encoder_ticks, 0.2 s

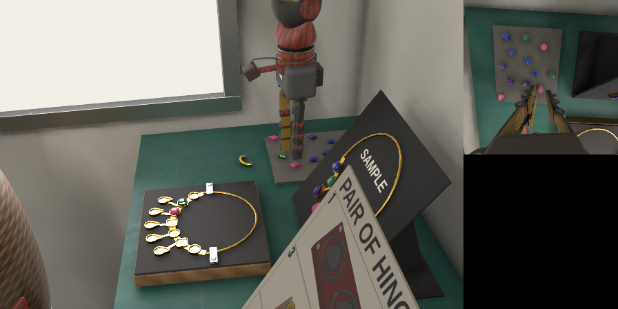R joints -43 41 21 77 0 41 17, 522 462 59, 0 0 -100, 45 -89 0, 22. Torso joints 258. Camera 660 -314 567, -27 79 -55, 96 29 -6
1557,2517,2288,2918,2049,2512,2237,22,258

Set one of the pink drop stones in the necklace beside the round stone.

1557,2536,2293,2908,2049,2500,2248,22,258
